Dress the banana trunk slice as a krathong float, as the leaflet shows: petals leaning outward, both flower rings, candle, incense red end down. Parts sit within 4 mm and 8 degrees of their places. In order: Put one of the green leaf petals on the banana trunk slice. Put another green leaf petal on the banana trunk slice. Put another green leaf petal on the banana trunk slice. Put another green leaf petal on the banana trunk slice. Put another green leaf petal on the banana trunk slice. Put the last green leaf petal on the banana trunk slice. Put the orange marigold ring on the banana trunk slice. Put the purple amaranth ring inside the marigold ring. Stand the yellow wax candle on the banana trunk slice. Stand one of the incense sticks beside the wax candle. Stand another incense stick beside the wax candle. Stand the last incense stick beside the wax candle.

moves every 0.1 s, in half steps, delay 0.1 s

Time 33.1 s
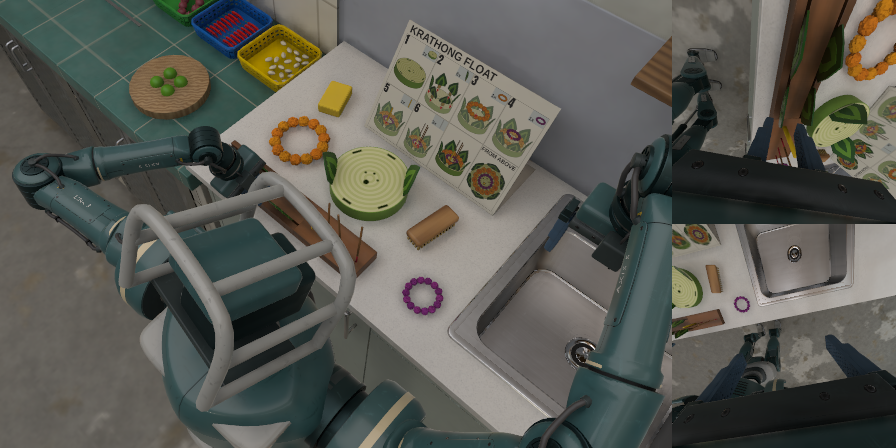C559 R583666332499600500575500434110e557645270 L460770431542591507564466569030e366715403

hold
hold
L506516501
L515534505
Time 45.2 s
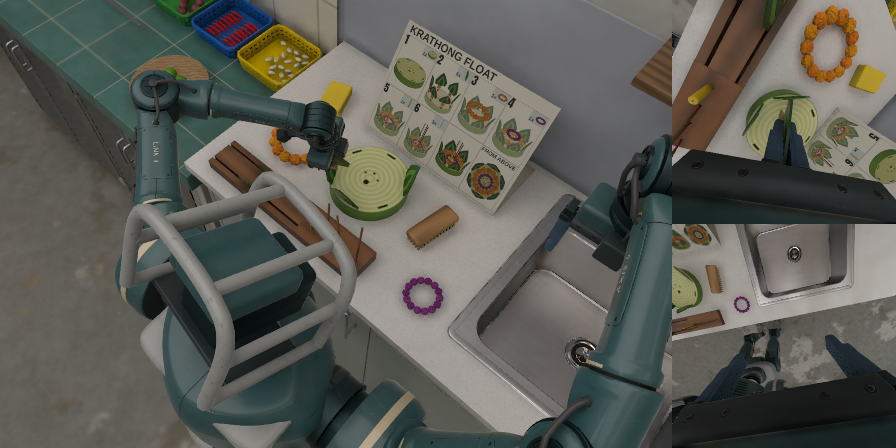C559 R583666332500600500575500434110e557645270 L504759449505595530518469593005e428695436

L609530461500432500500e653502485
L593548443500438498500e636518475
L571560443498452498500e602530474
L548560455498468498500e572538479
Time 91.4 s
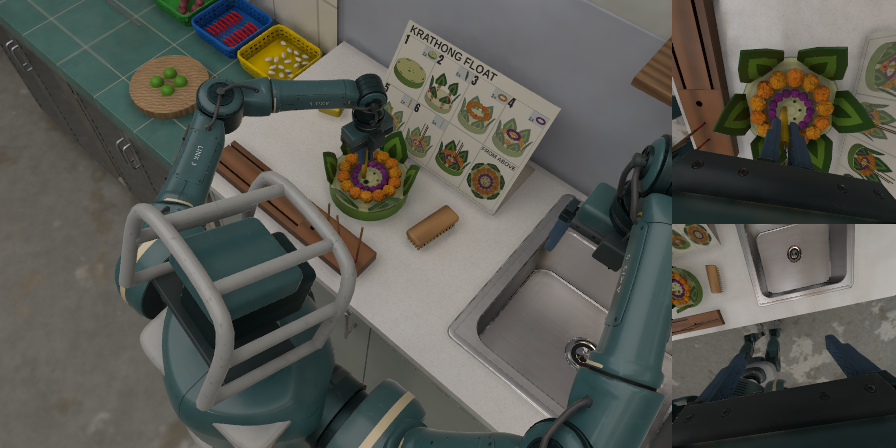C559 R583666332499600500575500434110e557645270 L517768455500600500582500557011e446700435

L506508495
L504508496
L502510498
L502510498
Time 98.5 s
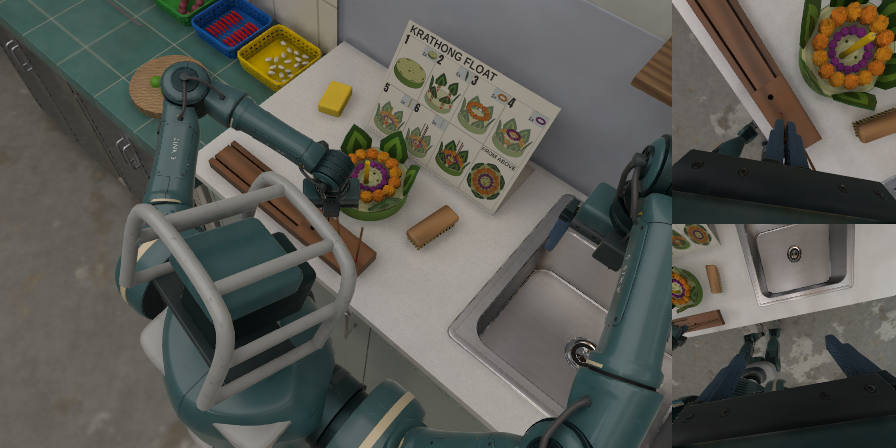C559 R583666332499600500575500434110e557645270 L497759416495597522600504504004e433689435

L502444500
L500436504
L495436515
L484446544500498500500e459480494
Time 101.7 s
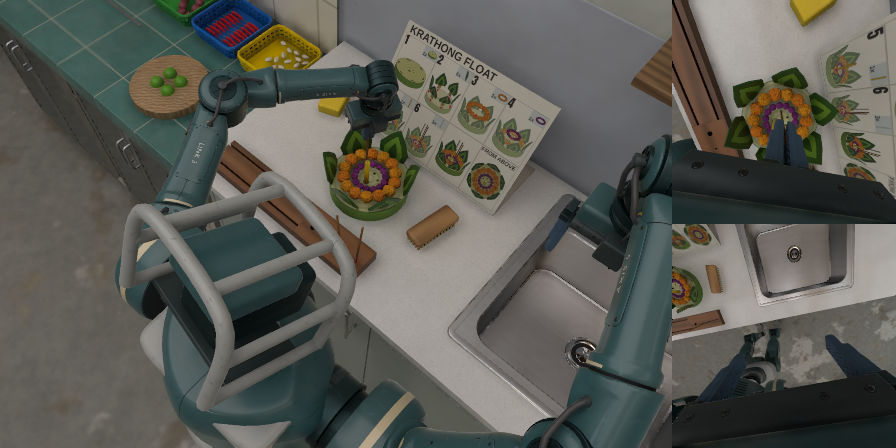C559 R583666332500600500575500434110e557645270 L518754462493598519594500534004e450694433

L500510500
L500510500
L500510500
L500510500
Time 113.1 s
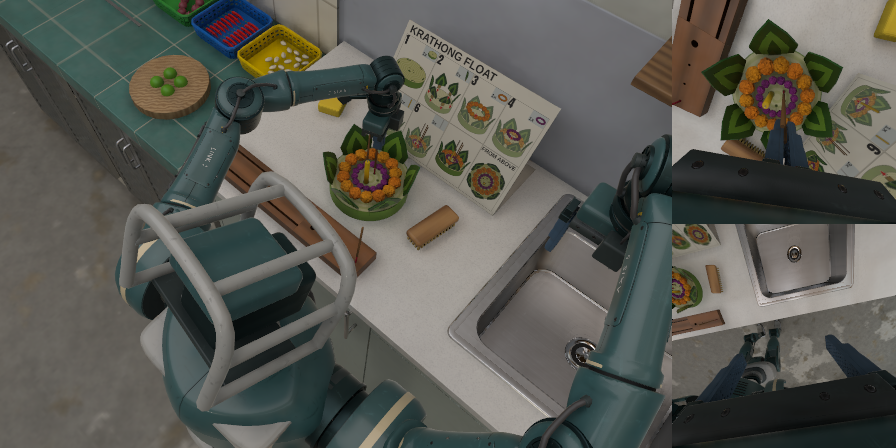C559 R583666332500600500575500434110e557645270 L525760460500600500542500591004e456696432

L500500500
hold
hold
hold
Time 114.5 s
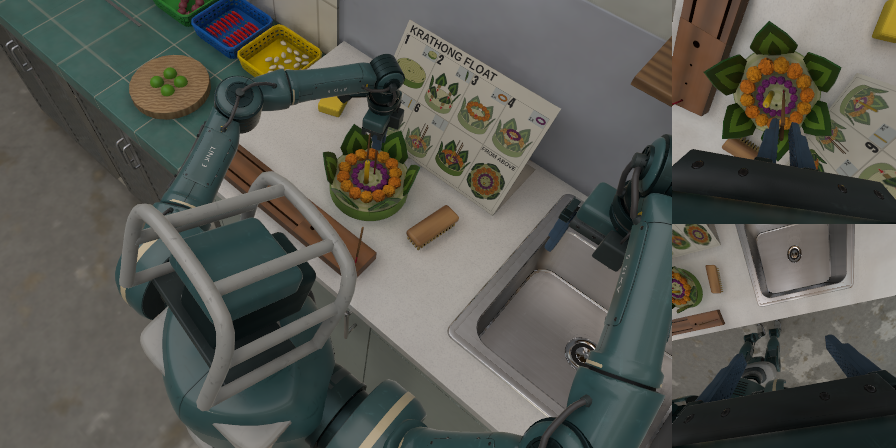C559 R583666332499600500575500434110e557645270 L525756460500600500542500591015e456694431

L499422488498512500513
L495420466498534500500
L488438443498556500500
L485470425498570500500
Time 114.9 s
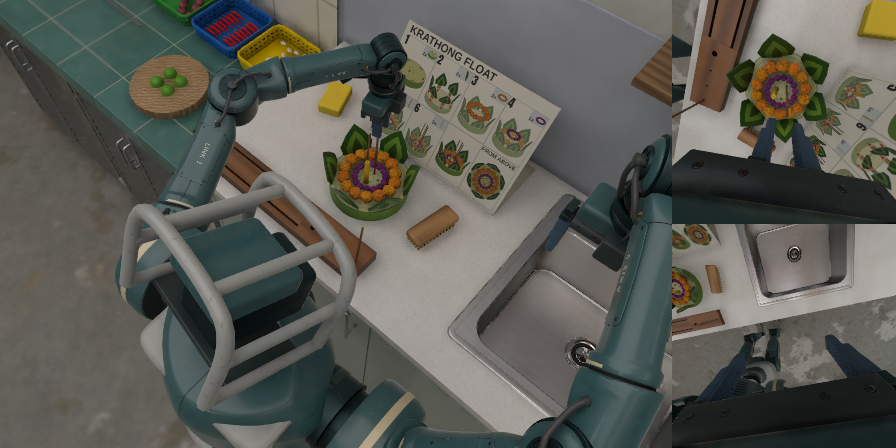C559 R583666332499600500575500434110e557645270 L524740455500600499558500582028e452687430

L484494419498576500500
L486506421496576500500e474494505
L487510425496576500500
L485512427496578500500
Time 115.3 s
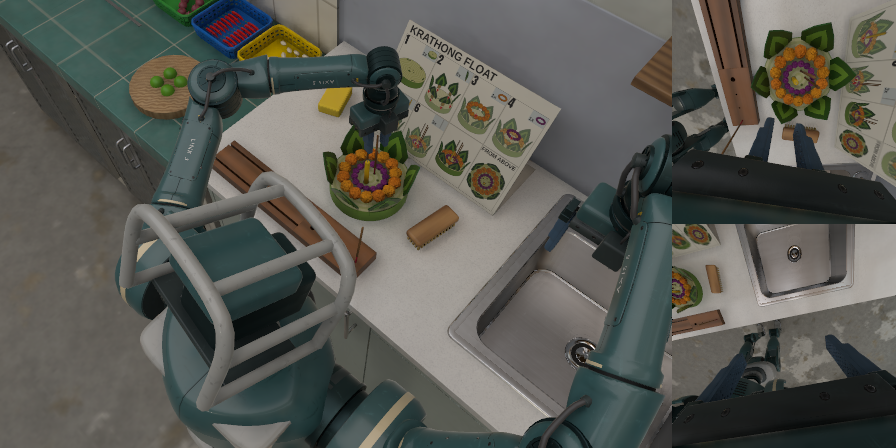C559 R583666332499600500575500434110e557645270 L521739438500600498593501538028e446685432

L485512427496578502500
L485514427498576502500
L484516423498576502500
L484518417496576502500e506502499
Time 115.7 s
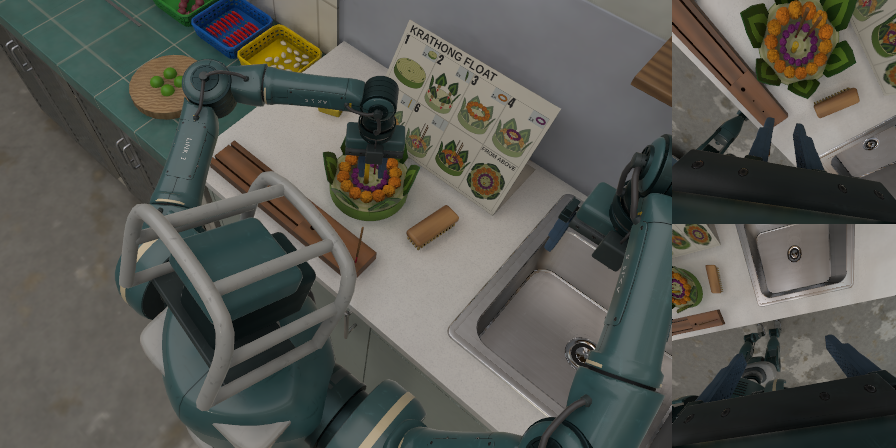C559 R583666332499600500575500434110e557645270 L518742422497600498598502479028e445687432

L484520415498570502500e512500497
L484522419498558502500e516502496
L486522435498540502500
L490518461498518502500
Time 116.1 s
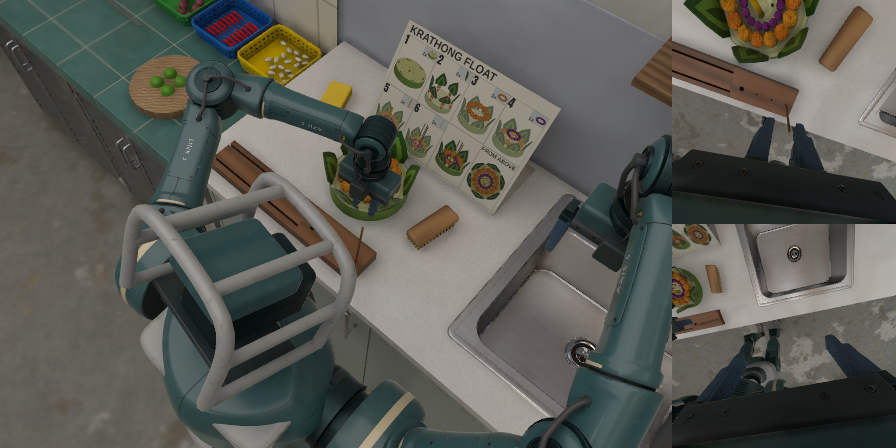C559 R583666332499600500575500434110e557645270 L514746404495600499576503436028e448687432

L496510482
L499504494500500500500
hold
hold
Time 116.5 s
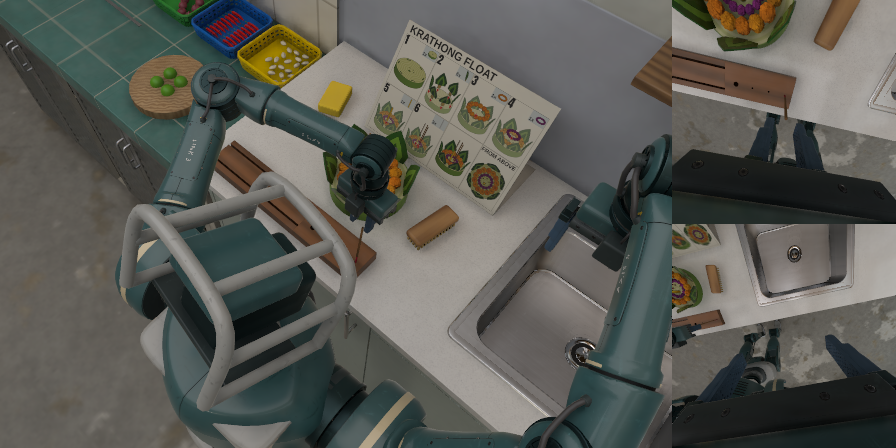C559 R583666332499600500575500434110e557645270 L513748400494600499573504432028e449688432

hold
L500512500
L500524498
L500536498500500502500
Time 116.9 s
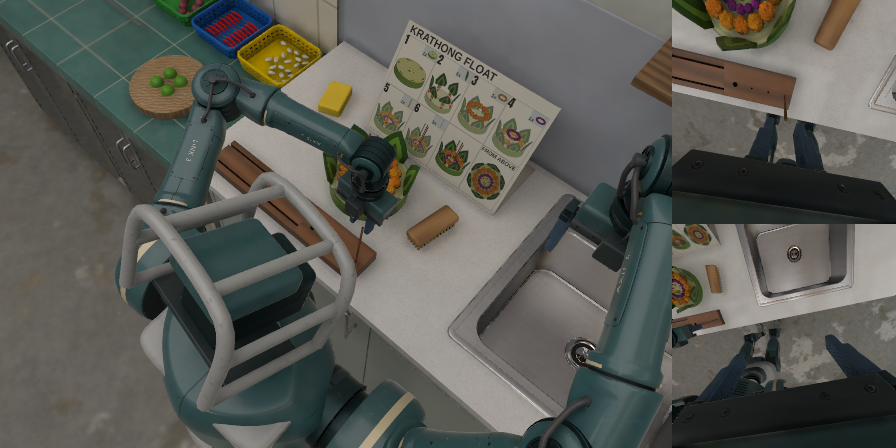C559 R583666332500600500575500434110e557645270 L513751400494600499574504432028e449689432

L500544498
L498544500
L498536500
L498526500
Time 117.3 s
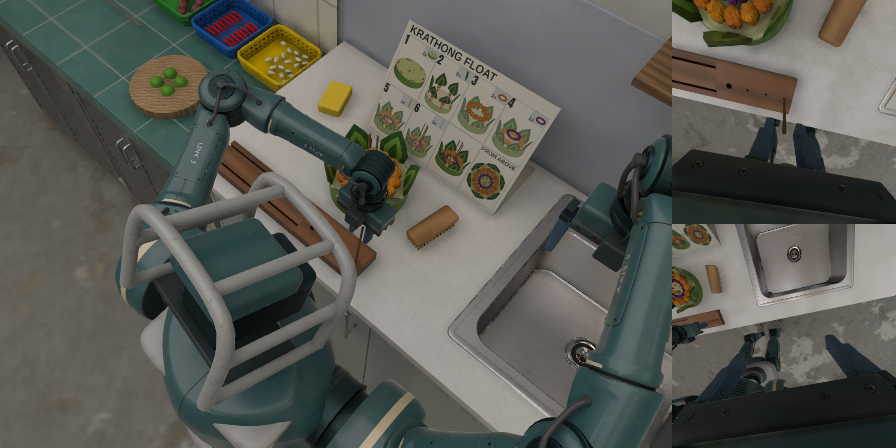C559 R583666332499600500575500434110e557645270 L513760400493600499573504432028e451693433

L498518500
hold
hold
L500500498500500500472
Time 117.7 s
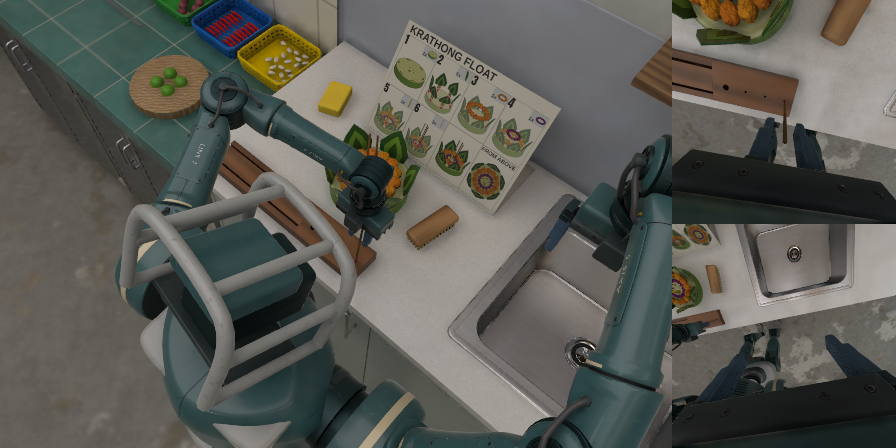C559 R583666332500600500575500434110e557645270 L513762400493600499573504432028e451694433

hold
L500500500
hold
hold
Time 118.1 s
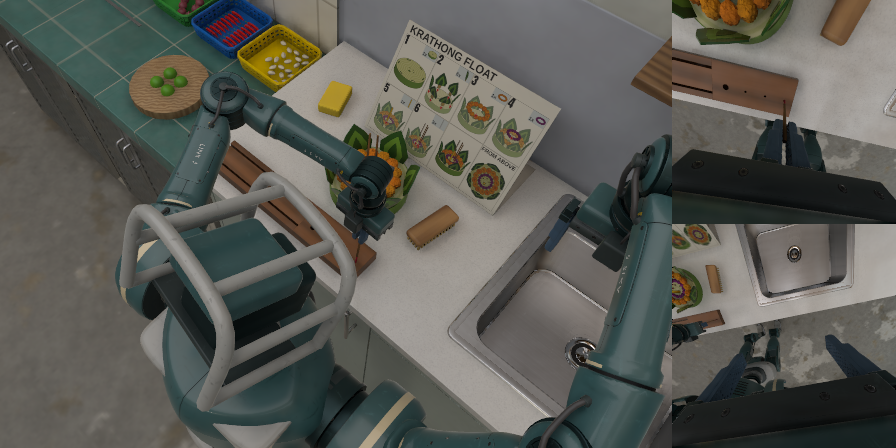C559 R583666332499600500575500434110e557645270 L513762400493600499573504432005e451694433

hold
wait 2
L500486500
L502470500
L504452502
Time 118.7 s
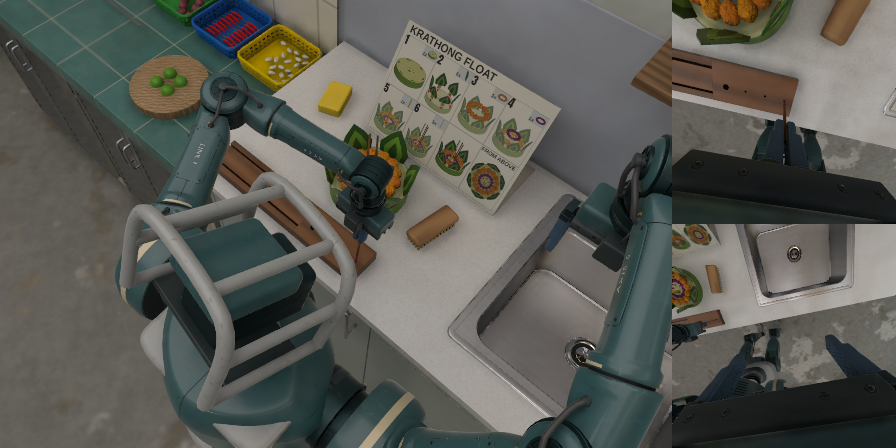C559 R583666332499600500575500434110e557645270 L513760400493600499573504432004e450693433

L506438501e497466492
L509430509e497462490
L512428523500498500500
L523426552500488500500
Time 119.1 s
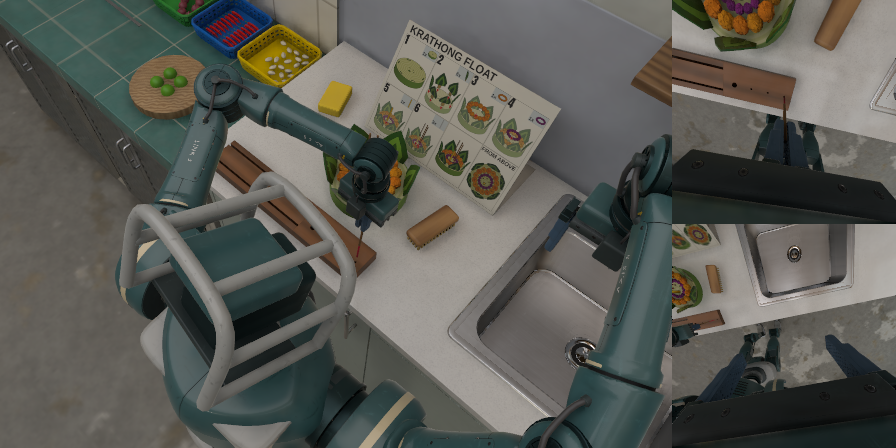C559 R583666332500600500575500434110e557645270 L515746401494600499574504432004e449686431

L532428581500476498500
L534438599502454496500
L531454608504432496500
L525478614504420496500e506492495
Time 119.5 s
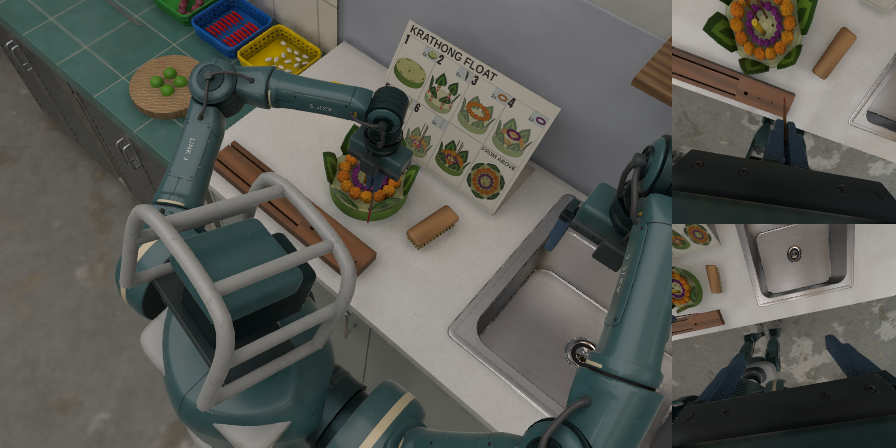C559 R583666332500600500575500434110e557645270 L521731419496600498589503454004e449683430

L520504619506422495500e506502499
L511538615506440495500e509520505
L504566606504460498500
L502580580504480498500
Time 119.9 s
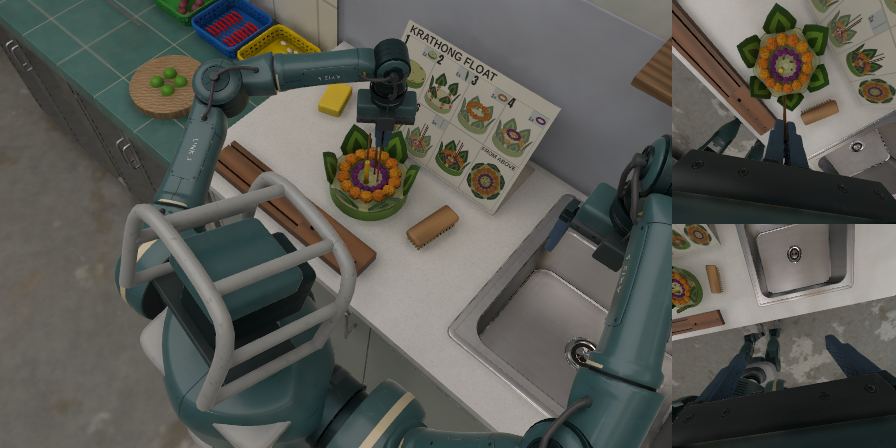C559 R583666332500600500575500434110e557645270 L524735444500600498600500503004e452687431

L501578550
L500560524
L501536508
L500516502500500500500
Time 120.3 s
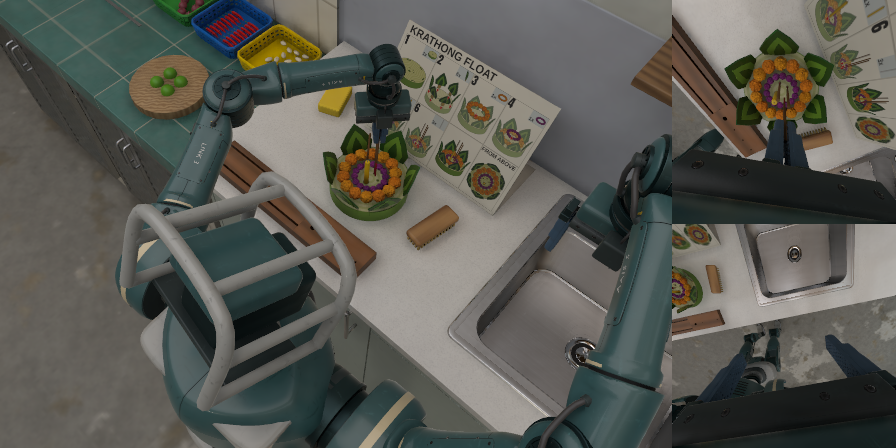C559 R583666332500600500575500434110e557645270 L524748454500600500600500508004e452693432

hold
hold
hold
L504502500
L506506501
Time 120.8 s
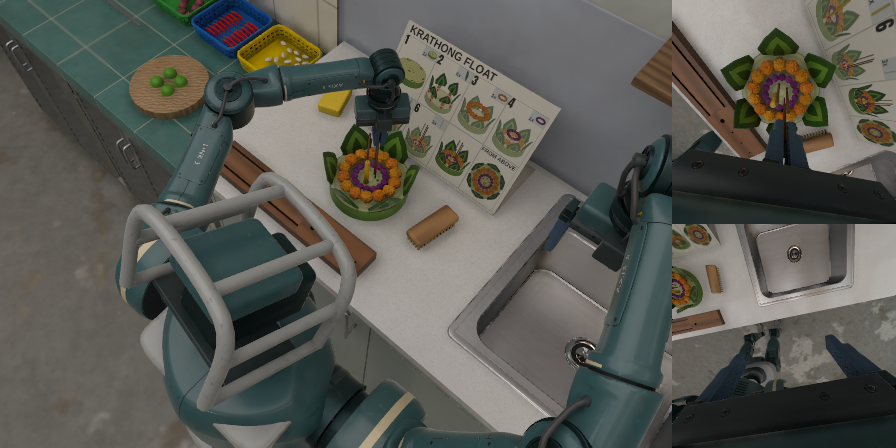C559 R583666332500600500575500434110e557645270 L524750454500600500600500508004e453693432

L508508501
L508508501
L504508502
L502510500
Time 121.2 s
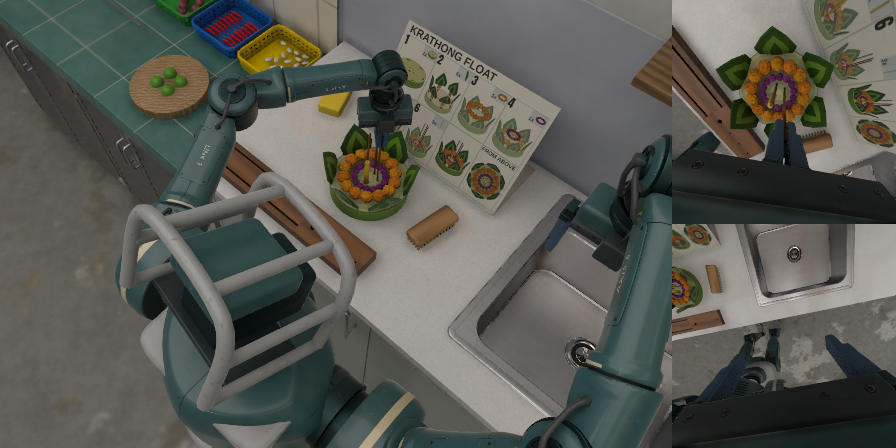C559 R583666332500600500575500434110e557645270 L526751454500600500600500508004e454694432

L500510500
L500510500
L500510500
L500512500
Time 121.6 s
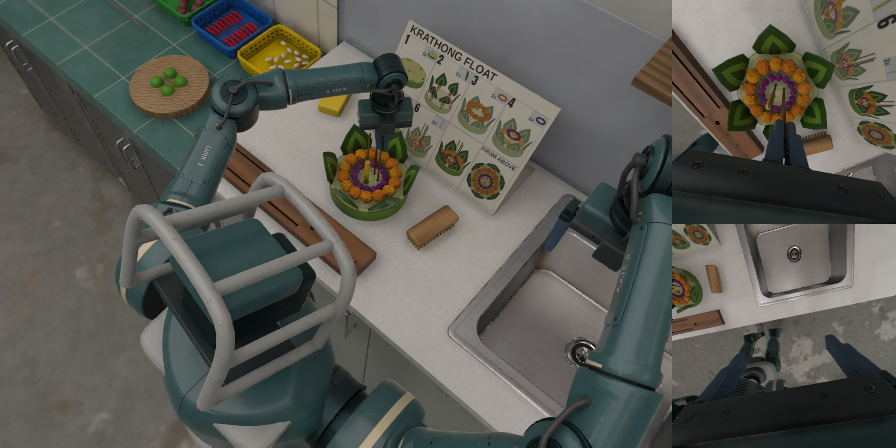C559 R583666332500600500575500434110e557645270 L526754454500600500600500508004e455696432

L500510500
L500510500
L500510500
L500510500
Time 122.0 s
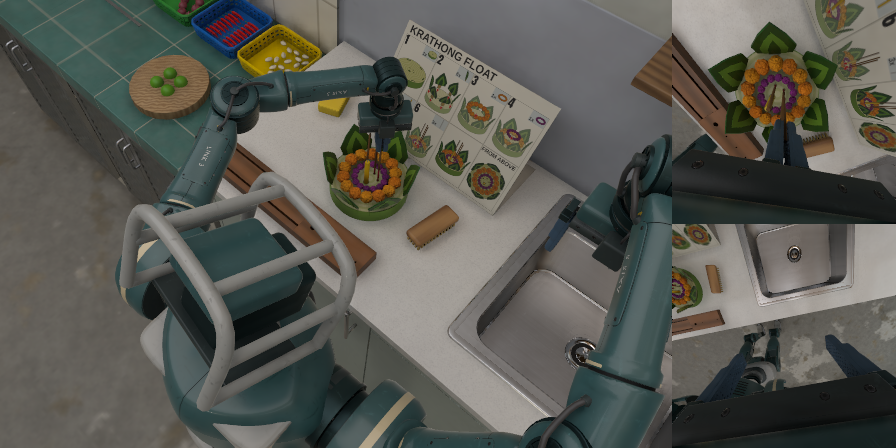C559 R583666332500600500575500434110e557645270 L526756454500600500600500508004e455697432

L500512500
L500512500
L500510500
L500510500
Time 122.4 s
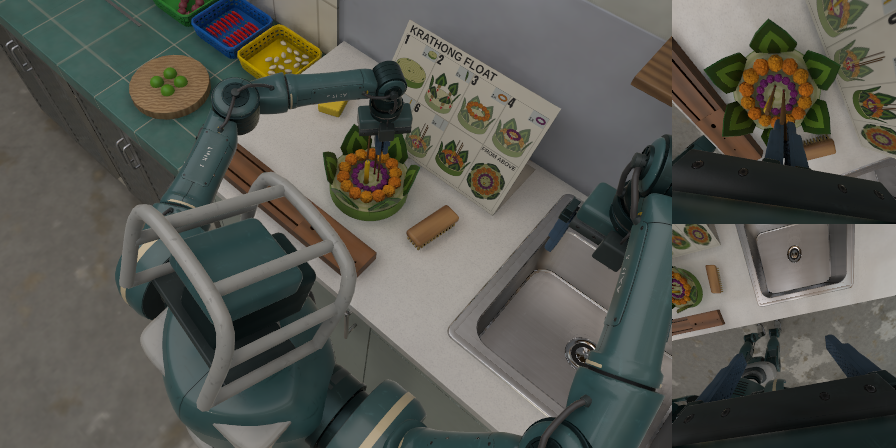C559 R583666332500600500575500434110e557645270 L526758454500600500600500508004e455698432

L500510500
L500510500
hold
L500500500
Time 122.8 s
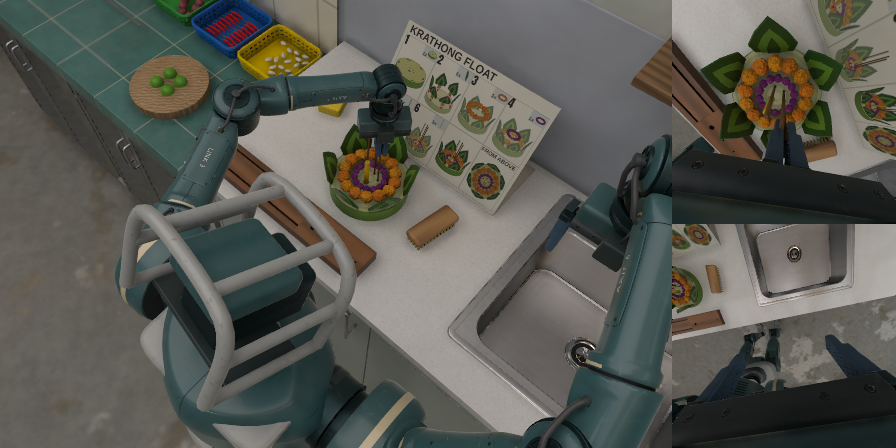C559 R583666332500600500575500434110e557645270 L526760454500600500600500509004e455698432

hold
hold
hold
hold
hold
